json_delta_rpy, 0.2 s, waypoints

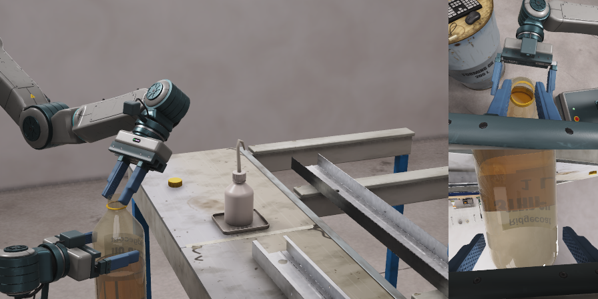R 732 -58 1110, 26 95 -17, -97 26 0, 110. L 738 -39 1211, -14 -69 -71, -98 20 0, 33. Camera 1484 -1106 1771, -41 84 -34, 90 44 0

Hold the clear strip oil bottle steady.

{"right": {"position": {"x": 4.2, "y": 17.1, "z": 1.4}, "rotation": {"roll": 0.0, "pitch": 0.0, "yaw": -0.8}}, "left": {"position": {"x": -0.7, "y": -0.7, "z": 2.1}, "rotation": {"roll": -0.3, "pitch": -0.5, "yaw": 0.0}, "grip": 0.00}}
